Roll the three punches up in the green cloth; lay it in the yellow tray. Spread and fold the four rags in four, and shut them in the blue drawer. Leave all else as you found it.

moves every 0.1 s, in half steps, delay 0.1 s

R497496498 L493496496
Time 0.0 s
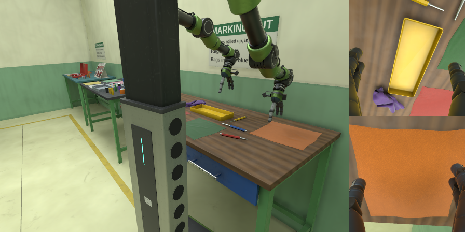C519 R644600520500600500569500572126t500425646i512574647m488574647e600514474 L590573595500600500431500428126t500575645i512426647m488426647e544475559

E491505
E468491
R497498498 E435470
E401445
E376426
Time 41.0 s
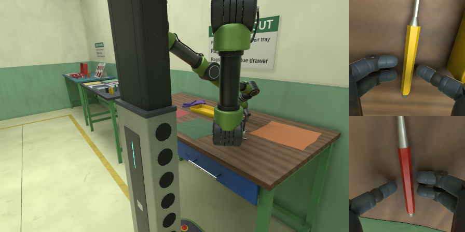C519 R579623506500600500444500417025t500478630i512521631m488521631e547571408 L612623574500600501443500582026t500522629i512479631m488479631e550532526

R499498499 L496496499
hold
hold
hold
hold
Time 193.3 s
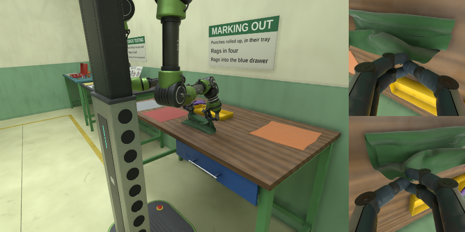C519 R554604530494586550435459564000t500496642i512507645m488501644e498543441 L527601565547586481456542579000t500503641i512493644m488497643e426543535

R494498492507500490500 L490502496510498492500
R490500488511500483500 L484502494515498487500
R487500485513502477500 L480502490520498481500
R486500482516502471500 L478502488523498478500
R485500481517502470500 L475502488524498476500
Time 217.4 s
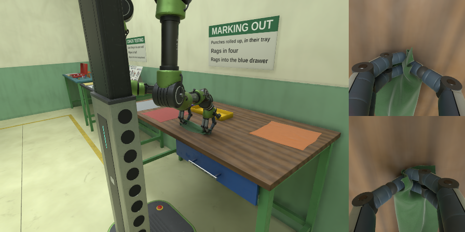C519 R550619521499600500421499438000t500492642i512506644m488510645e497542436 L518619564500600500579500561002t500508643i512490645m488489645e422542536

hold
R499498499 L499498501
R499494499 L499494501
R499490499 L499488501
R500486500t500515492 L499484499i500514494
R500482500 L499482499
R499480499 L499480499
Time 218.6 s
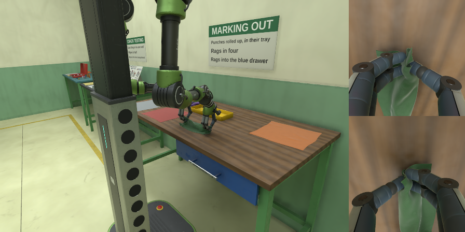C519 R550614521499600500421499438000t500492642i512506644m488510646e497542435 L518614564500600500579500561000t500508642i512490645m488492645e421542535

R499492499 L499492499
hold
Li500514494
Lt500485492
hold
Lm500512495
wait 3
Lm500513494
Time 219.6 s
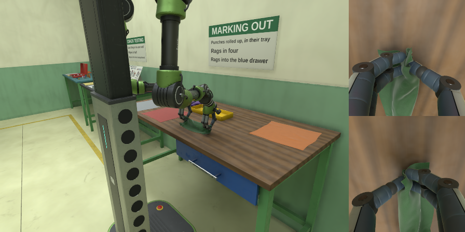C519 R550613521499600500421499438000t500492642i512506644m488510646e497542435 L518613564500600500579500561000t500507642i512490645m488492645e420542535

hold
R501494501501500496500 L501494501503500497500
R506488503504500493500 L506490505504500493500
R513480509508500488500 L512480511508500488500
R520472513513500482500 L519472515512500484500
R526466519516500479500 L523464519516500479500
R528462520519500477500 L528462520519500477500
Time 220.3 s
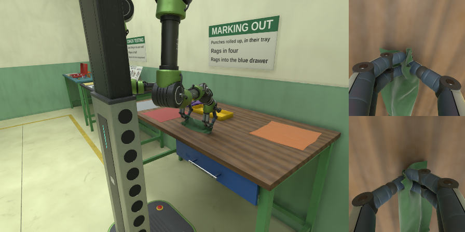C519 R554610523507600506421509439000t500492642i512506644m488510646e496542434 L521610566508600506579490561000t500507642i512490645m488492645e419542535

R531460523520500475500 L529462521519500474500
R531462523520500472500 L531462523519502474500
R534466525520500472500 L532466524519502474500
R535472527520500472500 L535472527520500475500
R538478529519500474500 L538478529520500475500
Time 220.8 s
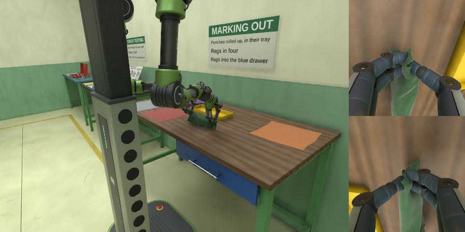C519 R561603529525595519425531442000t500492642i512506644m488510646e496541432 L528603571524595518575469558000t500507642i512490645m488492645e417541535

R539482528519500474500 L540482531520500472500i500514494
R541484529520500475500 L540484531520500472500
R541486529521500474500 L540486531520500472500
R541486529521500474500 L540486531519500474500
R540486531520500472500 L540488531519500474500
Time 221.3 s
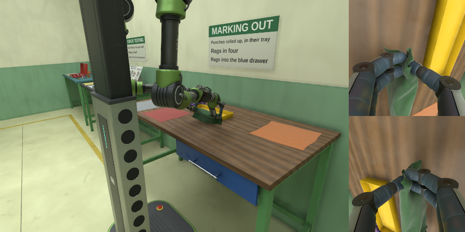C519 R569600536540586531432551447000t500492642i512505644m488510646e496542434 L536600578541586531568449553000t500507642i512491645m488492645e419542535

R538486529519500474500 L538488529520500475500
R537488528517500475500 L537488528520500475500
R531488523516498479500 L531488523516500479500
R522492517512498484500 L523490516512500484500
hold
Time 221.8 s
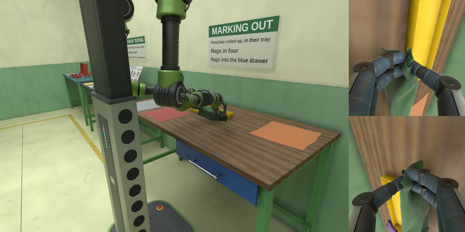C519 R577598541552575541441566454000t500492642i512505644m488510646e498542438 L544598584552575540559434546000t500507642i512491645m488492645e423543536

R504494504
hold
L497498500501500499500
hold
hold
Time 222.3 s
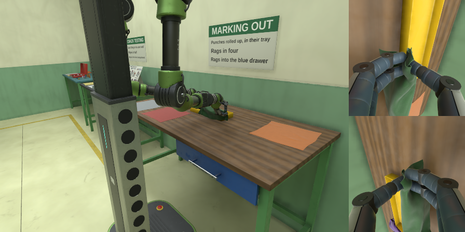C519 R577598542554573542443568455000t500492642i512505644m488510646e498543438 L545598585554573541558432545000t500507642i512491645m488493645e424543536

hold
hold
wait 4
B500501500
B501504500
B502506500
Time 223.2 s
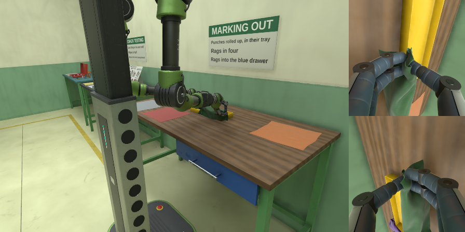C519 R577598542554573542443568455000t500492642i512505644m488510646e498543439 L544598585554573542558432545000t500507642i512491645m488493645e424543536

B503508500
B503509500
B502508500
B501506500
B501504500
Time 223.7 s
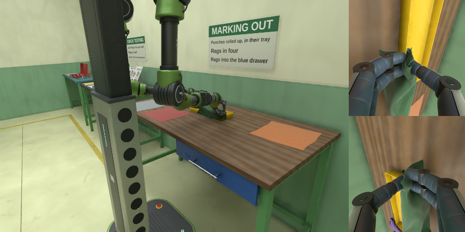C519 R576598547554573542443568454000t500492642i512505644m488510646e496543443 L543598590554573541558432545000t500507642i512491645m488493645e422543540

hold
hold
hold
R500498497 B500501500
hold
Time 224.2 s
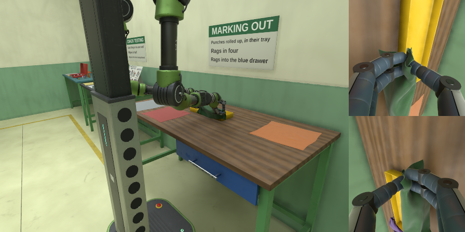C519 R576598547554573542443568455000t500492642i512505644m488510646e496543443 L543598590554573541558432545000t500507642i512491645m488493645e422543541

B501502500
B501502500
B501503500
B501503500
B501503500
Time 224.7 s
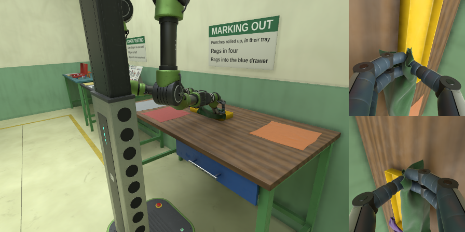C519 R575598548554573542443568455000t500492642i512505644m488510646e496543445 L542598591554573541558432545000t500507642i512491645m488493645e421543542

B501503500
B501504500
B501504500
B501504500
B501504500
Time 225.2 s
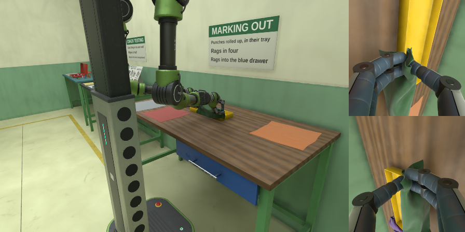C519 R574598550554573542443568455000t500492642i512505644m488510646e495543446 L541598593554573541558432545000t500507642i512491645m488493645e421543544

B501504500
B501505500
B502505500
B502505500
B502505500
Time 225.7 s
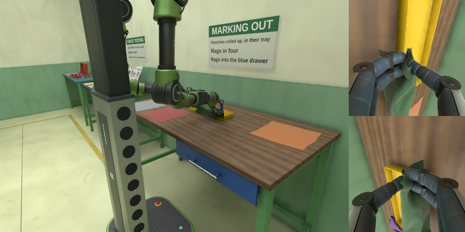C519 R573598553554573542443568455000t500492642i512505644m488510646e494543449 L541598595554573541558432545000t500507642i512491645m488493645e420543547

B501505500
B501505500
B501505500
B502506500
B502506500
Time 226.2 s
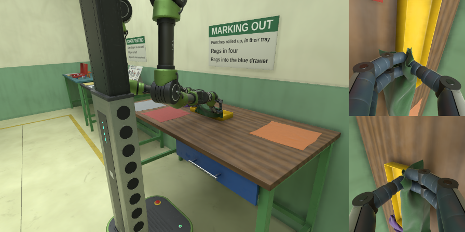C519 R572598555554573542443568455000t500492642i512505644m488510646e493543451 L539598598554573541558432545000t500507642i512491645m488493645e419543549

B502505500
B501505500
B501505500
B501505500
B502505500
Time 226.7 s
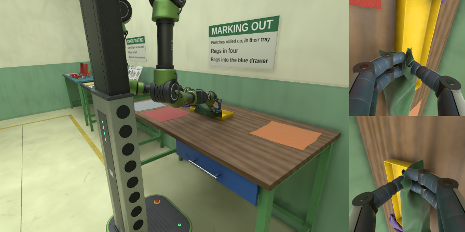C519 R571598558554573542443568455000t500492642i512505644m488510646e492543454 L538598601554573541558432545000t500507642i512491645m488493645e417543552

B502505500
B501505500
B501504501
B501504500
L497496497 B501504500
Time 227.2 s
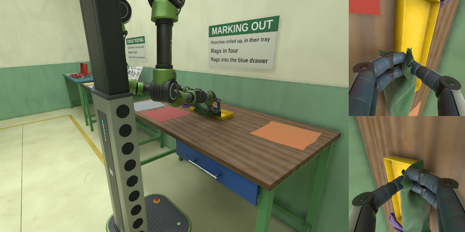C519 R570598561554573542443568455000t500492642i512505644m488510646e491543457 L537598603554573541558432545000t500507642i512491645m488493645e417543554

B501504500
B501503500
B501503500
B501503500
B501503500
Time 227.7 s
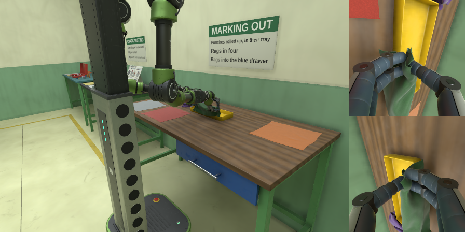C519 R570598562554573542443568455000t500492642i512505644m488510646e490543458 L537598605554573541558432545000t500507642i512491645m488493645e416543556

hold
B501502500
hold
B500502500
hold
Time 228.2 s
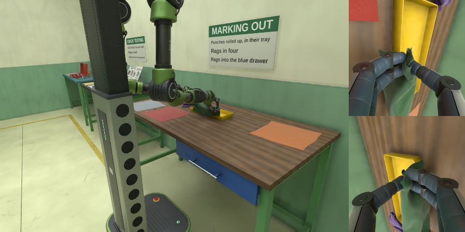C519 R569598563554573542443568455000t500492642i512505644m488510646e490543459 L536598606554573541558432545000t500507642i512491645m488493645e416543557

hold
hold
B501502500
B502505500
B502507500
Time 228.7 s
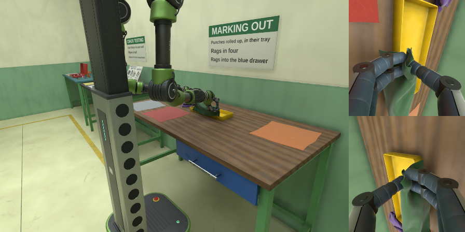C519 R569598564554573542443568455000t500492642i512505644m488510646e490543460 L536598606554573542558432545000t500507642i512491645m488493645e415543558

B502508500
B503509500
B503508500
B502506500
hold
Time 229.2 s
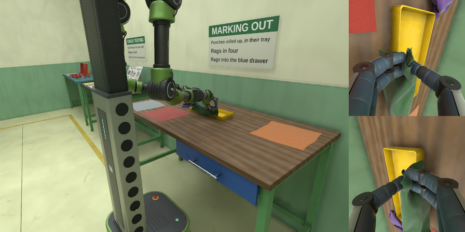C519 R567598569554573542443568454000t500492642i512505644m488510646e488543464 L534598611554573541558432545000t500507642i512491645m488493645e414543562

hold
B500501500
hold
B501503500
B501503500
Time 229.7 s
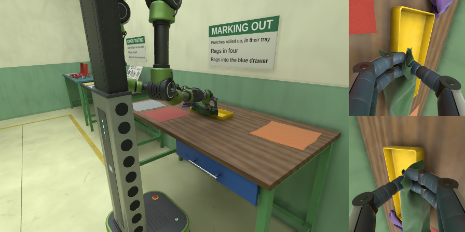C519 R567598568554573542443568455000t500492642i512505644m488510646e488543465 L534598611554573542558432545000t500507642i512491645m488493645e413543563

B501505500
B501505500
B502505500
B502504500
B501505500
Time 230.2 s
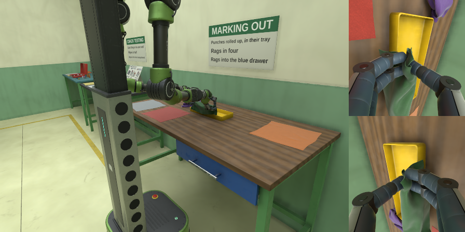C519 R566598571554573542443568455000t500492642i512505644m488510646e487543467 L533598614554573541558432545000t500507642i512491645m488493645e412543565

B501505500
B501504500
B501503500
B501502500
B501502500
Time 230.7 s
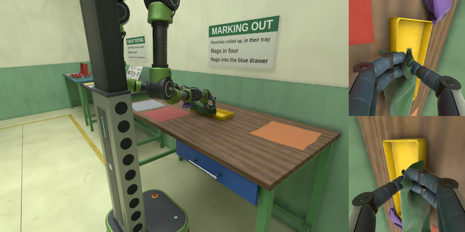C519 R565598573554573542443568455000t500492642i512505644m488510646e486543469 L532598616554573541558432545000t500507642i512491645m488493645e412543567

hold
hold
hold
R504492504 L504492504
R512486511 L512486511
R525480520 L525480520
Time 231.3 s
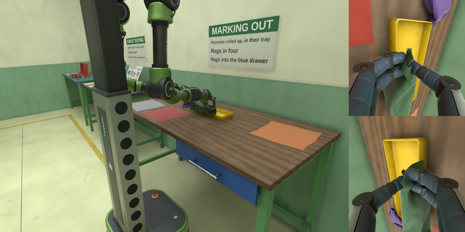C519 R566598574554573542443568455000t500492642i512505644m488510646e486543470 L533598616554573541558432545000t500507642i512491645m488493645e412543567

R534478528 L534478528
R543482534 L543482534
R547488538 L547486538
R550492537 L550492537
R553494537 L551494539
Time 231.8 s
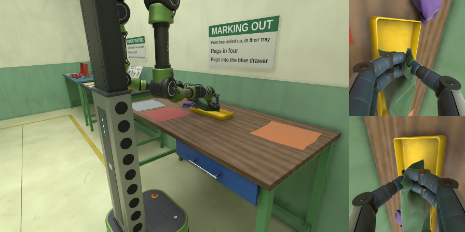C519 R574595581554573542443568455000t500492642i512505644m488510646e490544478 L541595623554573541558432545000t500507642i512491645m488493645e421544569

R553496537 L551496539
R551498536 L550498537
R547504535 L545506536
R541514529 L541516532
R534530525 L534530525
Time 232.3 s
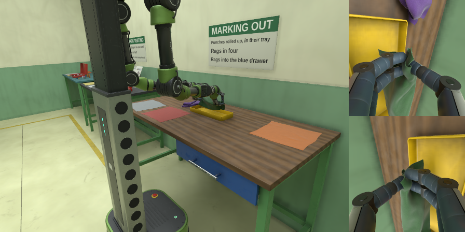C519 R584596589554573542443568455000t500492642i512505644m488510646e497544488 L551596631554573541558432545000t500507642i512491645m488493645e432544573

R526540519 L526540521
R518544513 L518542513
R510540507 L509538508
R503532503 L503532503
R499526499 L499526499
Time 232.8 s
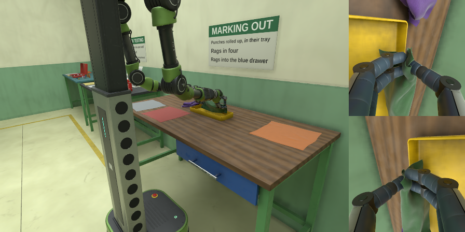C519 R588604592554573542443568455000t500492642i512505644m488510646e501543495 L555604634554573541558432545000t500507642i512491645m488493645e439543575

R496520496499500501500 L496522496499500501500
R494518495497500503500 L493518493497500503500
R491516492495500506500 L490516493495500506500
R490514491493500510500 L488514492493500510500
R488512489492500512500 L486512492492500512500
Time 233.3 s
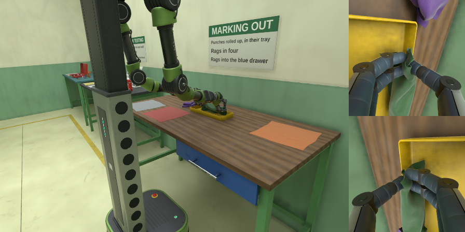C519 R587608591552576540441565453000t500492642i512505644m488510646e502543496 L554608634552576540560435547000t500507642i512491645m488493645e441542576

R487510491491500513500 L487510491492500512500
R488508492492500512500 L488508492493500510500
R490504493495500509500 L491506492493500507500
R493502496496500504500
L496500496497500503500
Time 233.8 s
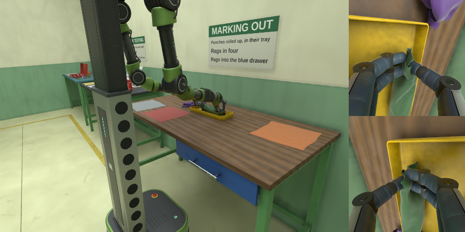C519 R585611590546581536436559450000t500492642i512505644m488510646e502543495 L553611632547581536564441550000t500507642i512491645m488493645e440543576

R497498497
hold
hold
hold
R497498497499500504500 L496498499497500503500
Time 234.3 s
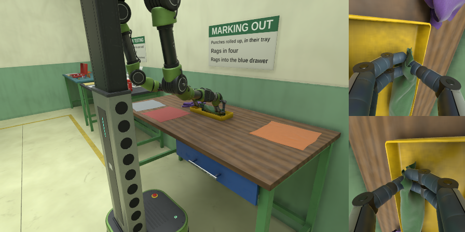C519 R585611590546581535436558449000t500492642i512505644m488510646e502543495 L553611632546581535564442550000t500507642i512491645m488493645e440543576

R496500496496500507500 L494500497495500506500
R496502496491500513500 L494502497491500513500
R494506495488500516500 L493504496488500516500
R493508496485500519500 L493506496485500519500
R491508495484500521500 L491508495484500521500
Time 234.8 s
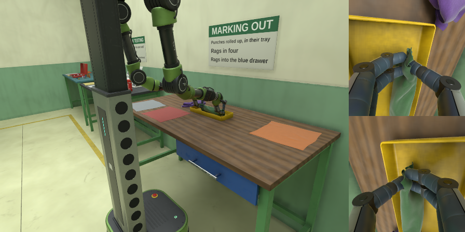C519 R584612589539587530432550446000t500492642i512505644m488510646e503542496 L551612631539587530568450554000t500507642i512491645m488493645e441542576

R493508496483500522500 L493508493484500523500
R493508496483498522500 L494508495484502523500
R493508496484498523500 L494508495484502523500
R493508496484498523500 L494508495483502522500
R493508496483500525500 L494508495483500522500
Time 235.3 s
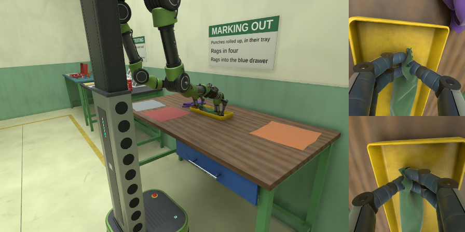C519 R583614588526595520426532441000t500493642i512506644m488509646e506541500 L550614631526595520575468558000t500507642i512490645m488493645e446541578

R493510496481500523500 L494510495481500523500
R494510497481500523500 L497510494481500523500
R496512499483500522500 L497512497483500522500
R499510499487500520500 L499510499485500519500
R499508499488500516500 L499510499488500516500
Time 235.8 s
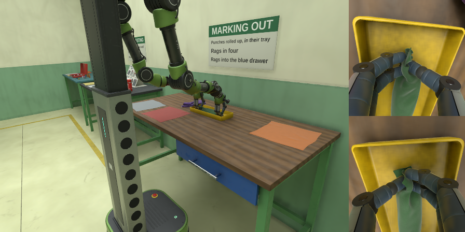C519 R582617588511599508422513439000t500493642i512506644m488509646e511539507 L550617630511599508578486561000t500507642i512490646m488493644e453539582

hold
Li500515493
hold
hold
L499498499
hold
